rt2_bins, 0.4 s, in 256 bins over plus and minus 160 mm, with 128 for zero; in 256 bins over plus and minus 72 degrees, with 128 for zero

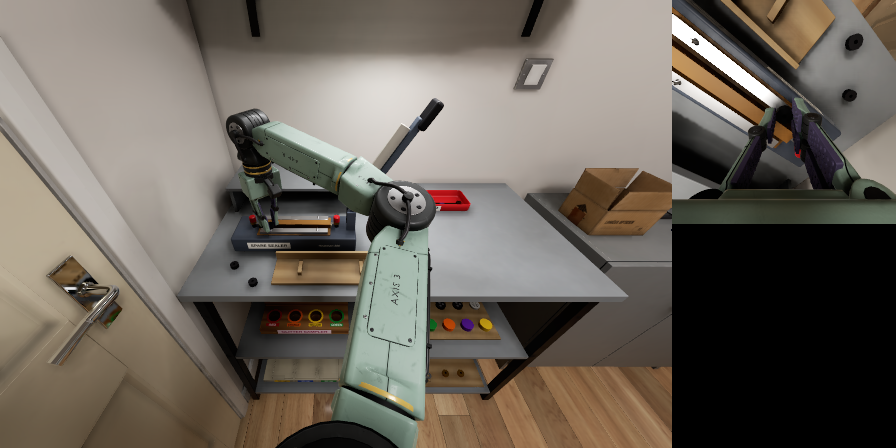R 771 187 98, 0 0 -100, -64 77 0, 20. Base. Head 0 38. Camera 242 1 509, 78 1 -62, 1 -100 0

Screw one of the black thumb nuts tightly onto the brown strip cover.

0 128 128 124 128 128 128 225 128 128 128 128 128
